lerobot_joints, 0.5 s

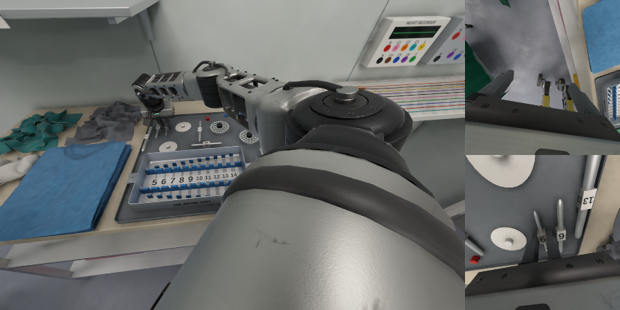R joints 77 35 -90 40 -105 68 -121, 615 -420 23, 18 -21 -96, 77 64 0, 16. L joints 105 46 -90 85 -80 101 -140, 492 254 256, 0 0 -100, 0 -100 0, 110. Torso joints 416. Base. Head -60 48. Camera 79 -68 468, 34 -58 -74, -87 -50 0
{"right_j1.pos": 76.6, "right_j2.pos": 35.3, "right_j3.pos": -90.0, "right_j4.pos": 39.6, "right_j5.pos": -105.1, "right_j6.pos": 67.7, "right_j7.pos": -121.2, "right_grip.pos": 14, "left_j1.pos": 104.7, "left_j2.pos": 45.9, "left_j3.pos": -90.3, "left_j4.pos": 85.4, "left_j5.pos": -80.5, "left_j6.pos": 101.0, "left_j7.pos": -139.5, "left_grip.pos": 100, "t1.pos": 416.3, "forward.pos": 0.0, "left.pos": 0.0, "turn_left.pos": 0.0, "pan.pos": -60.0, "tilt.pos": 47.9}

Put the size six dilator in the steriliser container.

{"right_j1.pos": 82.8, "right_j2.pos": 39.2, "right_j3.pos": -90.5, "right_j4.pos": 51.2, "right_j5.pos": -107.0, "right_j6.pos": 78.7, "right_j7.pos": -102.4, "right_grip.pos": 13, "left_j1.pos": 104.7, "left_j2.pos": 45.9, "left_j3.pos": -90.3, "left_j4.pos": 85.3, "left_j5.pos": -80.5, "left_j6.pos": 101.0, "left_j7.pos": -139.6, "left_grip.pos": 100, "t1.pos": 416.2, "forward.pos": 0.0, "left.pos": 0.1, "turn_left.pos": 0.0, "pan.pos": -60.0, "tilt.pos": 47.9}
